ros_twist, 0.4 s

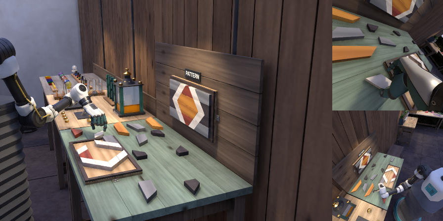R 424 -364 53, -1 -3 -100, -15 -99 3, 39, tips 15 9 124, 15 84 125, 6 44 75, -10 40 66, -21 39 60. Base. Camera -1015 -1329 622, 89 36 -27, 37 -93 -1

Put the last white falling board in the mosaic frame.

twist: {linear: {x: -0.006, y: -0.003, z: -0.067}, angular: {x: -0.01, y: -0.04, z: -0.04}}
gripper: {position: 0.031}
thumb: {thumb_x: 0.000, thumb_y: 0.014, thumb_z: 0.001}
index: {index_x: 0.000, index_y: -0.013, index_z: 0.000}
middle: {middle_x: 0.000, middle_y: 0.000, middle_z: 0.000}
ring: {ring_x: 0.000, ring_y: 0.000, ring_z: 0.000}
little: {little_x: 0.000, little_y: 0.000, little_z: 0.000}
cmd_vel: {linear: {x: 0.000, y: 0.000}, angular: {z: 0.000}}
